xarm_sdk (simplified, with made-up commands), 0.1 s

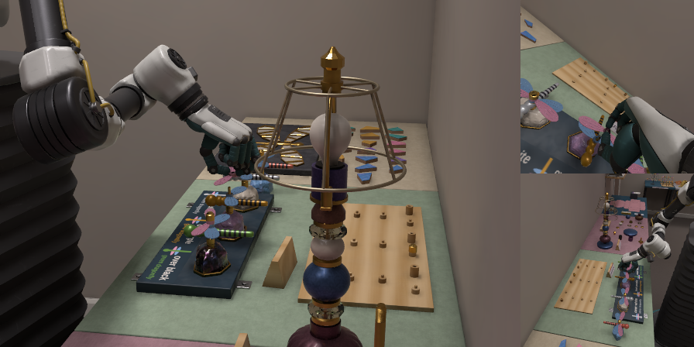R 210 -409 121, 2 -5 -100, 26 -96 6, 2, tips 18 34 106, 18 58 108, 6 45 63, -10 43 56, -22 42 51. Base. Camera -899 -967 526, 87 40 -30, 41 -91 0
arm.set_servo_cartesian([210.0, -408.6, 120.7, 176.6, -0.4, 15.2])
arm.set_gripper_position(19)
arm.move_thumb(18.4, 34.1, 105.9)
arm.move_index(18.4, 57.5, 107.8)
arm.move_middle(6.5, 44.9, 62.6)
arm.move_ring(-9.9, 43.1, 55.8)
arm.move_little(-21.9, 42.0, 50.5)
base.move(0.0, 0.0, 0.0)

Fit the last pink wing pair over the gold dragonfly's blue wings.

arm.set_servo_cartesian([205.9, -403.5, 119.6, 176.5, -0.1, 15.3])
arm.set_gripper_position(0)
arm.move_thumb(18.6, 37.5, 104.1)
arm.move_index(19.5, 53.6, 105.3)
arm.move_middle(6.5, 44.9, 62.5)
arm.move_ring(-10.0, 43.3, 55.7)
arm.move_little(-21.5, 42.0, 50.4)
